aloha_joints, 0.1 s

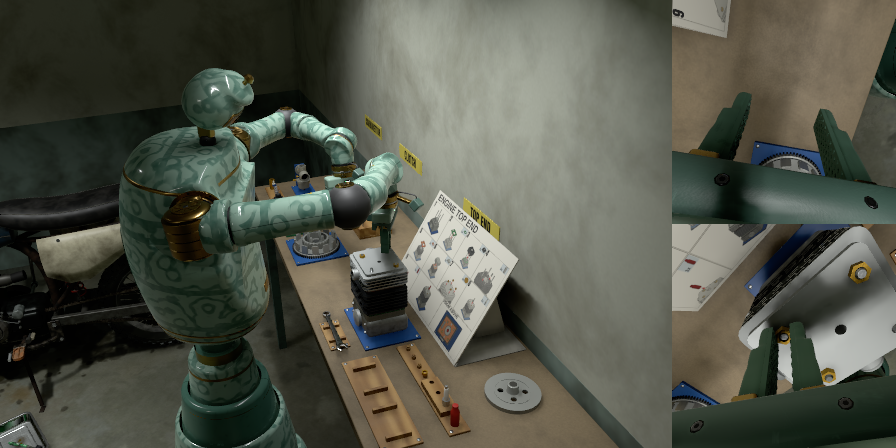R joints 102 1 -100 79 -112 98 62, 460 55 210, 0 0 -100, -24 -97 0, 12. L joints 84 71 -81 131 -121 95 136, 370 251 207, 7 -20 -98, -97 -26 -1, 56. Torso joints 354. Base. Camera 380 -1330 976, -3 89 -45, 100 0 -6
[1.462, 1.233, -1.413, 2.287, -2.110, 1.649, 2.381, 0.51, 1.772, 0.014, -1.742, 1.384, -1.962, 1.708, 1.074, 0.11, 0.354, 0.000, 0.000, 0.000]

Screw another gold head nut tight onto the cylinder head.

[1.462, 1.232, -1.413, 2.286, -2.110, 1.650, 2.382, 0.51, 1.742, 0.023, -1.704, 1.387, -2.017, 1.747, 1.575, 0.07, 0.354, 0.000, 0.000, 0.000]
